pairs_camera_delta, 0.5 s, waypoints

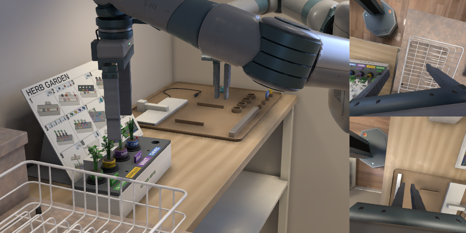R 157 -73 1868, 1 95 32, -92 -12 36, 20. L -106 8 1085, 2 94 33, -7 33 -94, 128. Base. Camera 697, -2 -94 -33

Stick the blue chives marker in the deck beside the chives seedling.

R: position x=+102 y=-51 z=+168 rotation rx=+0.5 ry=+0.6 rz=-0.4 | L: position x=+0 y=+0 z=+0 rotation rx=-0.1 ry=+0.0 rz=+0.0 | base forward=+0 left=+0 turn_left=+0.0
